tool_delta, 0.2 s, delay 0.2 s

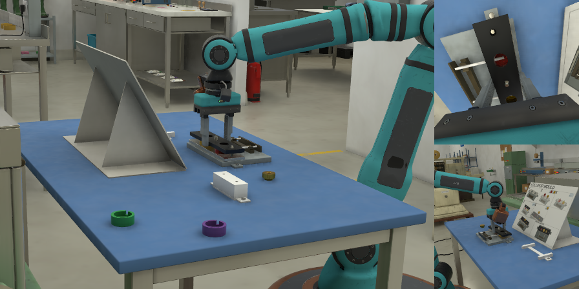R 11 435 1795, 0 100 0, -89 0 -45, 52. Camera 476, 1 24 97, 100 -3 0

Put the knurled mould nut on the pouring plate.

R500500495500500500515
